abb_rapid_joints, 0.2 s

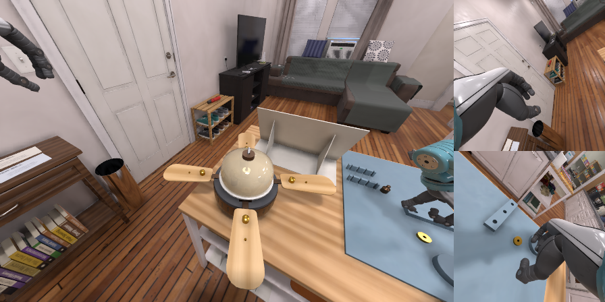R joints 101 76 -107 82 71 -99 131, 406 -595 97, 0 12 -99, -57 -81 -10, 27, tips 16 18 106, 16 76 108, 6 43 74. L joints 141 75 -90 109 80 -79 37, 507 388 466, 34 1 -94, -94 -5 -34, 26, tips 15 -26 124, 21 -68 125, 5 -68 125. Torso joints 259. Base. Head 0 39. Camera 173 0 545, 78 0 -63, 0 -100 0
T_ROB_R: MoveAbsJ [101.1,75.5,-106.5,82.4,71.3,-98.8,131.5], vmax, fine, tool0;
T_ROB_R: g_MoveTo 26.8;
T_ROB_R: Set_thumb [16.0,17.8,106.3];
T_ROB_R: Set_index [16.1,75.9,107.8];
T_ROB_R: Set_middle [6.0,43.2,74.0];
T_ROB_L: MoveAbsJ [141.3,75.3,-89.6,108.7,79.7,-78.9,36.5], vmax, fine, tool0;
T_ROB_L: g_MoveTo 26.4;
T_ROB_L: Set_thumb [15.1,-26.3,124.2];
T_ROB_L: Set_index [21.4,-67.6,125.0];
T_ROB_L: Set_middle [4.6,-67.9,125.3];
Set_torso [259.5];
Set_base [0.0,0.0,0.0];
Set_head [0.0,39.0];

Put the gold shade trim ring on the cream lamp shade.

T_ROB_R: MoveAbsJ [98.2,76.8,-107.4,79.7,69.6,-98.9,138.9], vmax, fine, tool0;
T_ROB_R: g_MoveTo 26.5;
T_ROB_R: Set_thumb [15.9,17.6,106.3];
T_ROB_R: Set_index [16.0,76.0,107.8];
T_ROB_R: Set_middle [6.8,43.2,74.5];
T_ROB_L: g_MoveTo 26.2;
T_ROB_L: Set_thumb [14.9,-26.1,124.2];
T_ROB_L: Set_index [21.4,-68.2,125.0];
T_ROB_L: Set_middle [4.5,-67.4,125.2];
Set_head [-0.1,39.1];
